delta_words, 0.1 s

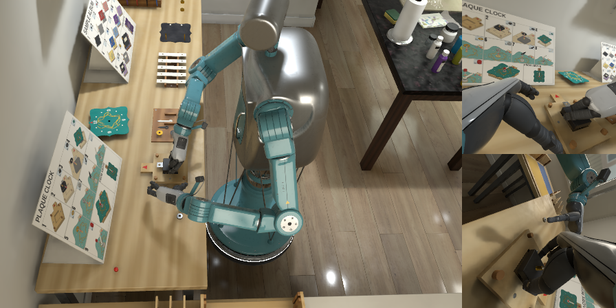R -117 1300 934, -41 91 -1, 5 1 -100, 34, tips 15 12 124, 15 77 125, 6 45 63. L -115 1271 825, -5 62 79, 100 0 6, 96, tips 15 12 123, 21 -106 124, 4 -106 125. Base. Camera 1333, 7 79 61, 100 -8 0

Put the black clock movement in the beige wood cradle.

R down 3 close 15t501514499i501486498m500500500 Lt500500500i500500500m500500500
